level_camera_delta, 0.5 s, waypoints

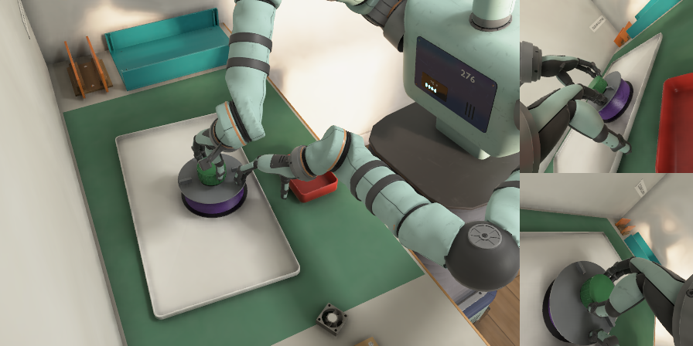R -109 677 664, 0 100 0, -61 0 79, 50, tips 14 10 104, 19 72 105, 3 72 105. L -6 711 639, -26 96 7, 93 27 -26, 80, tips 13 7 104, 18 -85 105, 4 -87 105. Base. Camera 761, -1 72 69, 100 2 0

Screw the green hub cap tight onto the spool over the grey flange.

R499501499499474500508t500496500i500506500m500505500 L500507499499500497496t500500500i500501500m499508502 B500500500
